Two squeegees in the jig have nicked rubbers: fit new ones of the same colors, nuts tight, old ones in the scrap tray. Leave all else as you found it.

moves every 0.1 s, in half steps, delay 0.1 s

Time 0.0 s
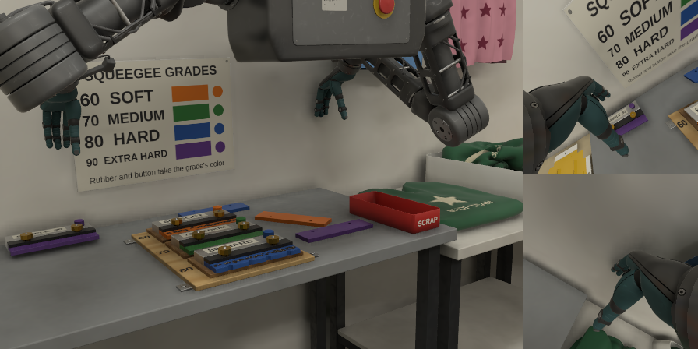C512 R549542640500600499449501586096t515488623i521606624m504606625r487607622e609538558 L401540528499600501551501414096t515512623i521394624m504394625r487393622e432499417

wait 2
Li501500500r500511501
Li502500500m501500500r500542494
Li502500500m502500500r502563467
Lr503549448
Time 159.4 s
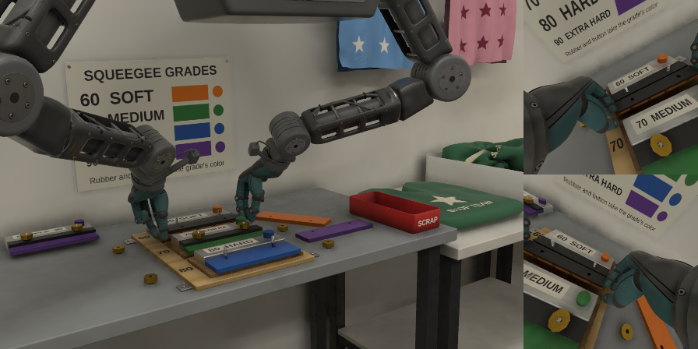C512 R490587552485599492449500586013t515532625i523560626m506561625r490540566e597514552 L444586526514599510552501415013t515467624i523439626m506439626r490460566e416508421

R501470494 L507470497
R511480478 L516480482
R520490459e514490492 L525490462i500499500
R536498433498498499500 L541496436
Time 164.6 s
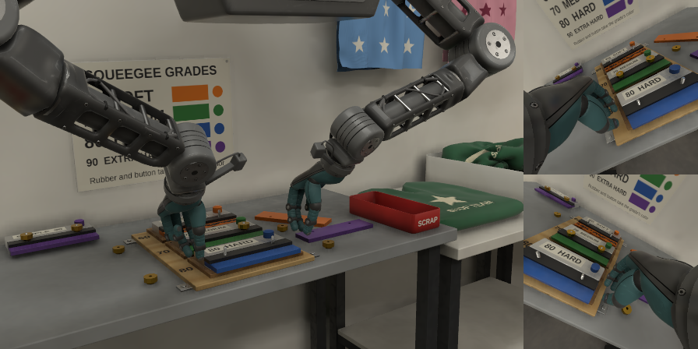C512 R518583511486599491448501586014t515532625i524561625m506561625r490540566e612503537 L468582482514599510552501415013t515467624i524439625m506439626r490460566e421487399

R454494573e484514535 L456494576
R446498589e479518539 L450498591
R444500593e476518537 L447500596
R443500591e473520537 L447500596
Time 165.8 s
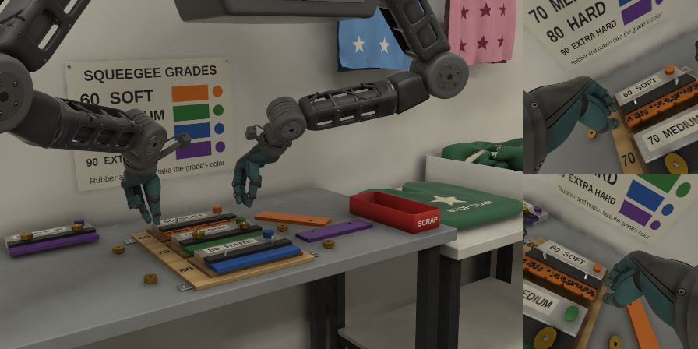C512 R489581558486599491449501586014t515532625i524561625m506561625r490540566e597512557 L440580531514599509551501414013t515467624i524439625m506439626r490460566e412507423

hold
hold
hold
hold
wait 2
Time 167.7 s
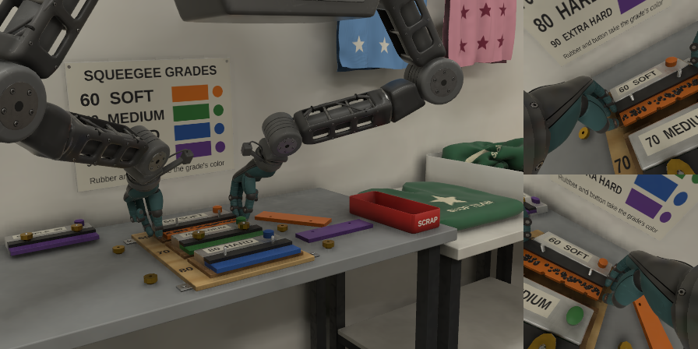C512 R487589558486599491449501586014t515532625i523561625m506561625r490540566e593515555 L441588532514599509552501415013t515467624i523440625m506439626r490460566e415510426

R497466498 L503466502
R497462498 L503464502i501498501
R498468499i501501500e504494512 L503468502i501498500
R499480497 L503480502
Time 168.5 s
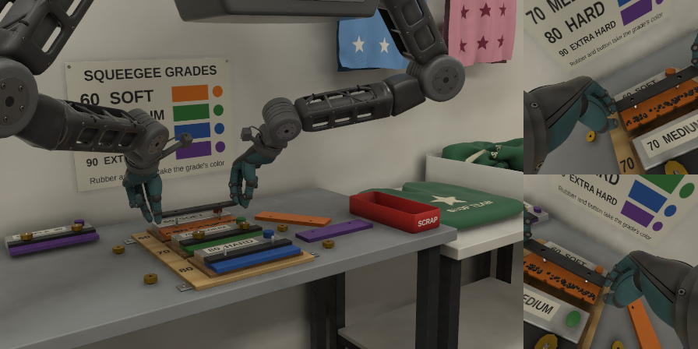C512 R487581557486599491449501586013t515532625i524560625m506561625r490540566e595514556 L441580532514599509552501415013t515467624i523439625m506439626r490460566e413508424

hold
hold
R501498491i501502501 L508498495
R507498481501498503500 L514498485501500498500
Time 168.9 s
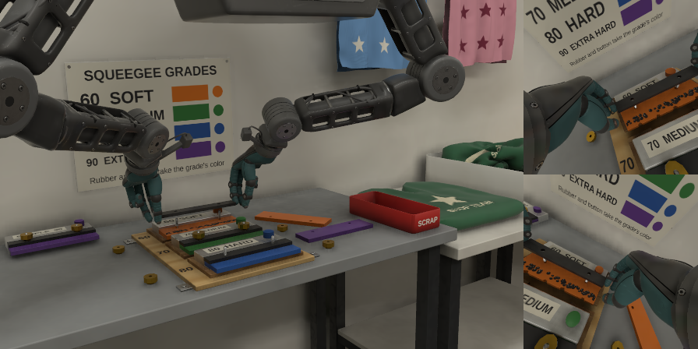C512 R487581558486599491450501586014t515532625i524561625m506561625r490540566e595514556 L441580532514599509552501415013t515467624i523439625m506439626r490460566e413508424

R521498457 L529498459i502499501
R535498435 L545500436
R546498416 L557500417501500498500e516468447
R551500407 L561500411e517462445
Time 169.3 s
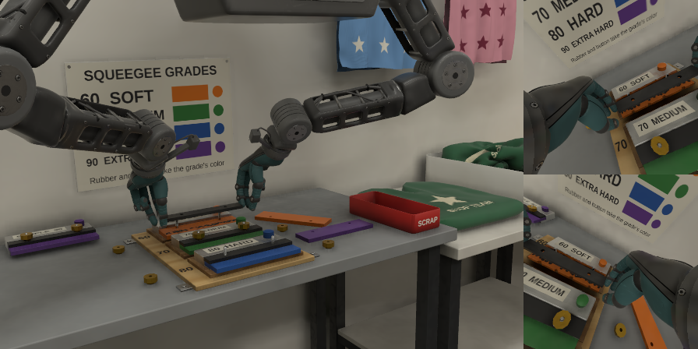C512 R491581551485599492449500586014t515532625i524561626m506561625r490540566e598512553 L445580525514599509552501415013t515467624i524440625m506439626r490460566e415506419

R551498407499498502500 L562498409i501498501e519460446
R548498412 L558498411500498500500e520462451
R537500431 L547500433i501497500
R523504453500498500500 L534502455
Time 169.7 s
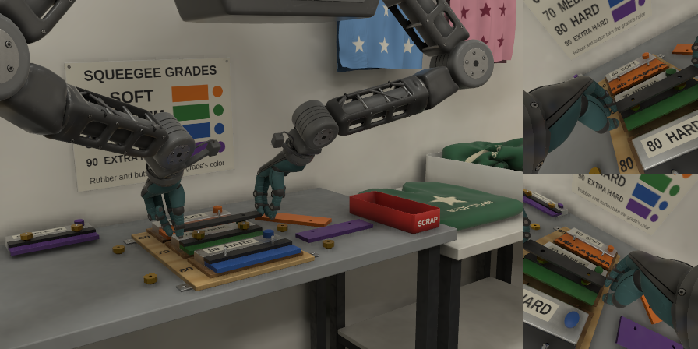C512 R503581532485599491449500586014t515532625i524561626m506561625r490540566e605509546 L456580506513599510554501416013t515467624i524440626m506439626r490460566e418498409

R510514476i501502500e500502496 L517514480
R500524488 L510524492
R498532496 L504532500
R497532498 L505532503
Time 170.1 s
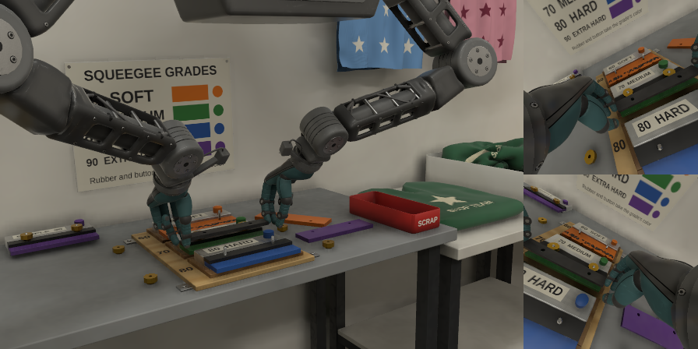C512 R505585527486599492448500586014t515532625i524561625m506561625r490540566e606508544 L459584501513599510554501416013t515467624i524438625m506439626r490460566e421497406

R497522498i501501500 L505522503i500499501
R496510500 L503512502
R502502504 L496504495
R510500506 L489504491
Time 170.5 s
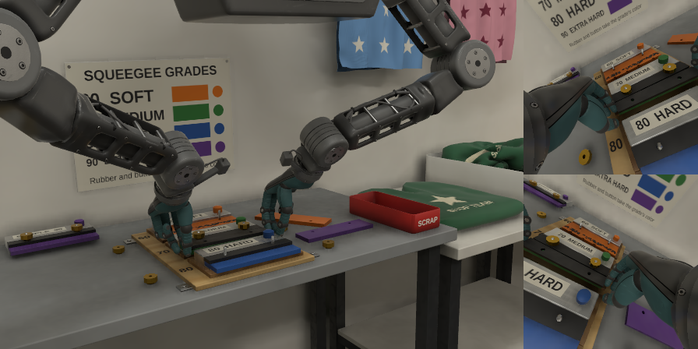C512 R505589527486599492448500586014t515532625i524561625m506561625r490540566e605509543 L459587502513599510554502416013t515467624i523440625m506439626r490460566e422498407

R512498507i501501501 L487504490i501498500
R510496506i500500501 L490498494i500500499
R506486506i499499500 L495486497i500501500
R503474502 L497472498i500501500
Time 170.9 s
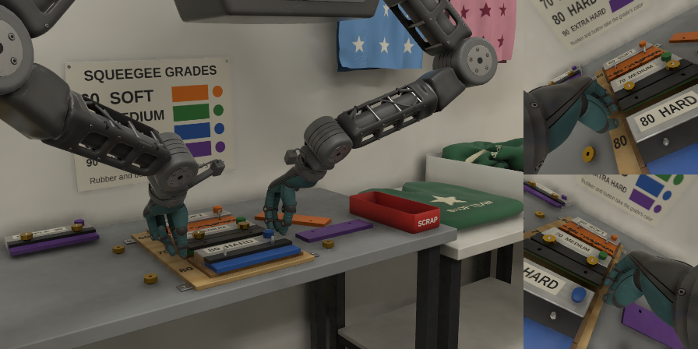C512 R507588528485599491448500585014t515532625i525562626m506561625r490540566e606508544 L457588500514599510553501415014t515467624i524438626m506439626r490460566e421497406

R497464505 L495464504
R490462513 L492462514
R476474537 L479474539500502500500
R462488559e481512528 L465488565e480524533
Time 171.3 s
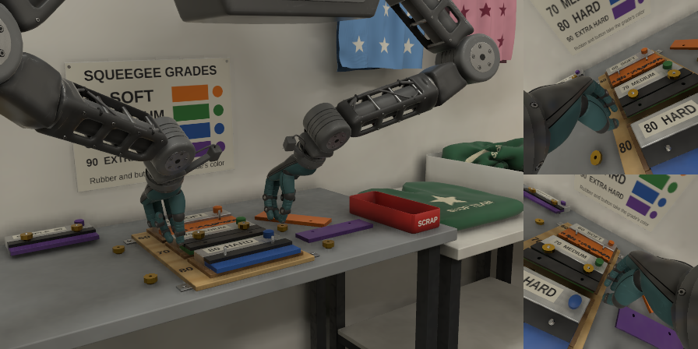C512 R506581530485599491448500585014t515532625i524561625m506561625r490540566e608506545 L456580502514599510553501415013t515467624i524439626m506439626r490460566e418494406

R448498578500502500500e469518535 L453498586e479538546
R444500585e467520536 L449500593500502500500
R445500584e464520532 L449500588
R449500577500502500500e467518532 L453500582
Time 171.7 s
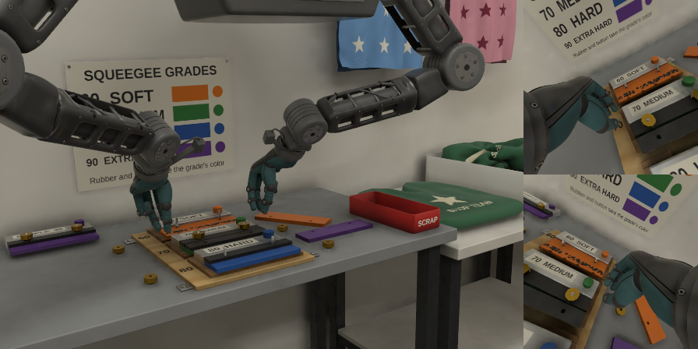C512 R496581545485599491449500586014t515532625i524561625m506561625r490540566e603509551 L447580518514599510552501415013t515467624i524439626m506439626r490460566e414501414

R463500557 L466500561
R478500533 L480498537500502500500
R493500512 L492500514
hold
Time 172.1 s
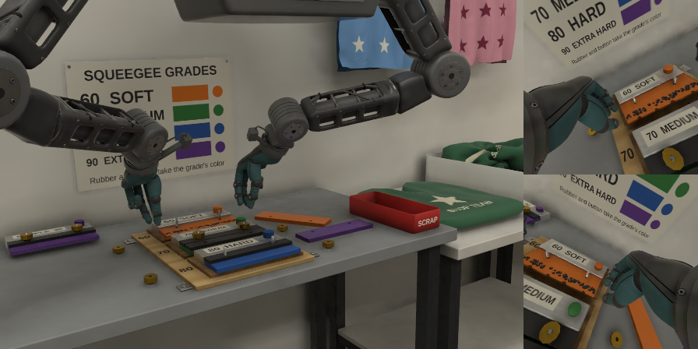C512 R490581556486599491449500586014t515532625i524561625m506561625r490540566e597512556 L441579529514599509551501414013t515467624i524439626m506439626r490460566e412506422

hold
hold
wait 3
R500508500 L502508501
R500518500 L502518501
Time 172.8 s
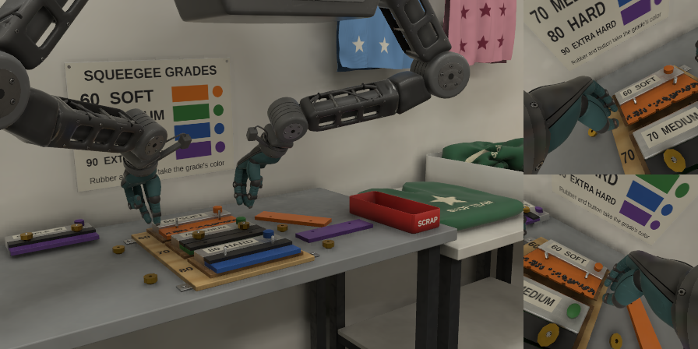C512 R490581556485599491449500586014t515532625i524561625m506561625r490540566e597512556 L441580529514599509551501414013t515467624i524439626m506439626r490460566e412506422

R501534498 L502534501
R499546497 L500546500
R499542497 L500542500
R498528499 L502528501
